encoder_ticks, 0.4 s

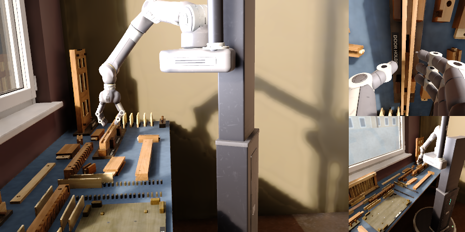R joints 41 73 30 79 -58 43 -28, 651 -217 125, 5 2 -100, 91 41 6, 39, tips 0 -32 176, 30 31 178, 0 30 178, -30 31 178. Torso joints 980. Base. Camera -411 1313 529, 40 -89 -21, -92 -40 -4
2514,2884,2391,2949,1388,2542,1732,39,0,-32,176,30,31,178,0,30,178,-30,31,178,980,0,0,2048

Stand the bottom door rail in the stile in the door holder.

2462,2863,2396,2969,1394,2553,1753,93,0,-61,176,30,58,178,0,58,178,-30,58,178,980,0,0,2048
